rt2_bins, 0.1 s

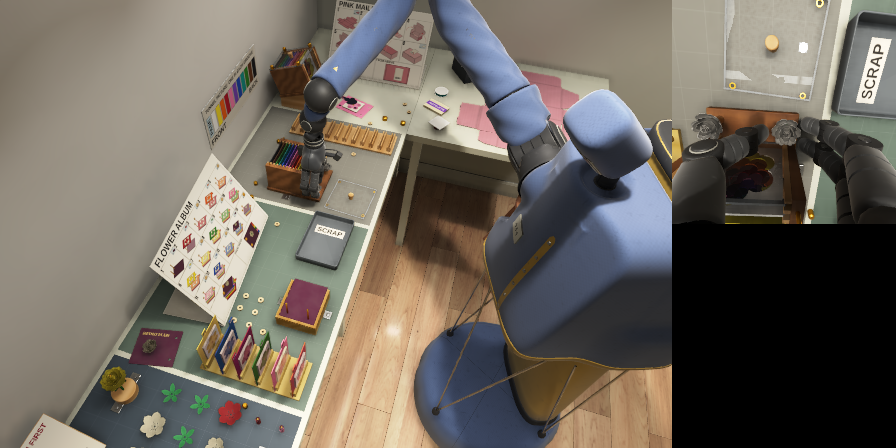R 653 -415 54, 0 2 -100, 32 95 2, 40, tips 0 -31 177, 15 31 178, -15 30 179. Base. Camera 626 655 1204, -2 -62 -78, -100 3 1

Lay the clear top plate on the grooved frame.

0 128 128 133 128 128 128 188 128 128 128 128 128 128 128 128 128 128 128 128
